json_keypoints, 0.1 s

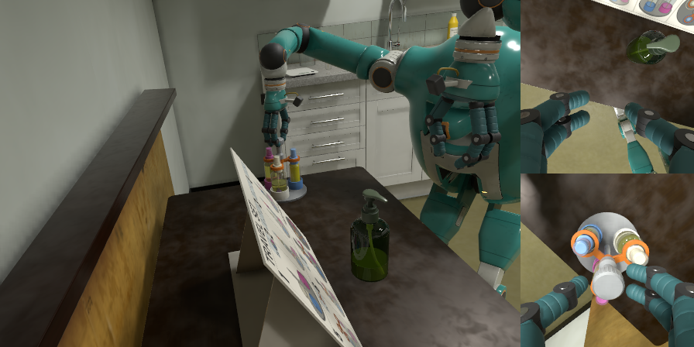R 403 -395 175, 1 -1 -100, 95 32 1, 39, tips 0 -28 146, 12 27 147, -12 27 146. L 513 149 280, 9 -8 -99, -33 -94 5, 35, tips 0 27 145, 12 -26 146, -12 -25 146. Base. Camera 1116 398 527, -57 -72 -39, -75 65 -11
{"right": {"points": [401.2, -393.7, 295.0, 375.1, -404.7, 174.8, 430.6, -386.0, 175.2], "thumb": [0.0, -28.5, 145.8], "index": [11.5, 27.4, 146.8], "middle": [-11.5, 27.0, 146.3]}, "left": {"points": [502.7, 158.2, 399.2, 504.0, 122.5, 281.3, 522.0, 174.6, 278.7], "thumb": [0.0, 26.6, 145.2], "index": [11.5, -25.9, 146.5], "middle": [-11.5, -25.5, 146.2]}, "base": [0.0, 0.0, 0.000]}

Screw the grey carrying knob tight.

{"right": {"points": [401.4, -393.7, 295.0, 375.2, -404.7, 174.8, 430.4, -386.1, 175.2], "thumb": [0.0, -28.4, 145.8], "index": [11.5, 27.3, 146.8], "middle": [-11.5, 27.1, 146.2]}, "left": {"points": [502.8, 158.3, 399.1, 503.9, 122.4, 281.3, 522.1, 175.1, 278.6], "thumb": [0.0, 26.7, 145.1], "index": [11.5, -26.9, 146.3], "middle": [-11.5, -26.5, 146.1]}, "base": [0.0, 0.1, 0.000]}
